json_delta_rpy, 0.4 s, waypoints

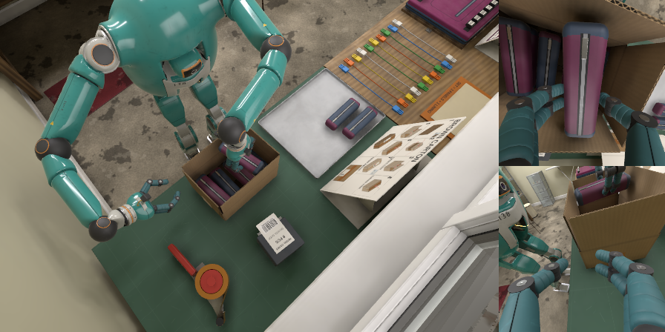R 499 -271 154, -21 84 -50, 97 14 -19, 40, tips 0 -29 145, 12 28 147, -12 28 146. L 545 -13 176, -5 14 -99, -35 93 14, 46, tips 0 32 145, 12 -31 146, -12 -31 146. Base. Camera 908 -199 1096, -33 19 -93, 54 84 -2

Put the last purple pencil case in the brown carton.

{"right": {"position": {"x": 0.2, "y": -0.3, "z": -0.1}, "thumb": {"thumb_x": 0.0, "thumb_y": -0.3, "thumb_z": 0.1}, "index": {"index_x": 0.0, "index_y": -0.2, "index_z": -0.6}, "middle": {"middle_x": 0.0, "middle_y": 0.6, "middle_z": 0.1}}, "left": {"position": {"x": -4.4, "y": 33.5, "z": -83.1}, "rotation": {"roll": 17.6, "pitch": 5.3, "yaw": -7.8}, "grip": 0.24, "thumb": {"thumb_x": 0.0, "thumb_y": -23.0, "thumb_z": -7.0}, "index": {"index_x": 0.0, "index_y": 19.0, "index_z": -5.0}, "middle": {"middle_x": 0.0, "middle_y": 19.0, "middle_z": -5.0}}, "base": {"forward": 0.0, "left": -0.1, "turn_left": 0.0}}
